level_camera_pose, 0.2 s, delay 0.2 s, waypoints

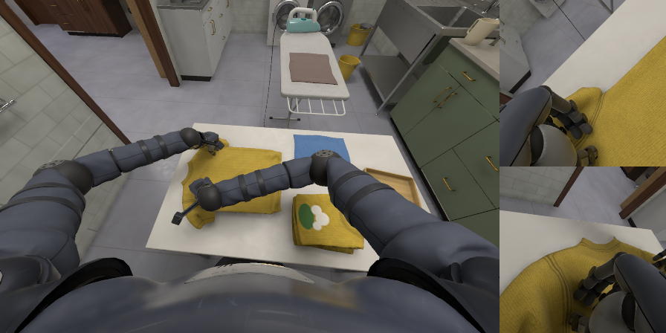R -184 616 247, -1 100 2, -64 -2 77, 14, tips 14 33 124, 21 62 125, 4 62 125, -13 58 122, -28 60 109. L -162 616 484, 0 100 1, -26 1 -96, 15, tips 16 -32 124, 21 -61 125, 4 -63 125, -13 -58 122, -28 -60 109. Base. Head 0 57. Camera 631, 0 84 54, 100 0 0
R454654312499600502436498577014t500500500i500500500m500500500r500500500l500500500 L459654371500600501474501404015t500500500i500500500m500500500r500500500l500500500 B500500500 E500500

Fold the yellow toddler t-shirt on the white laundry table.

R454654312499600501436498577014t502500500m500502500l500499500 L459654371501600501474501404013t500499500 E499500
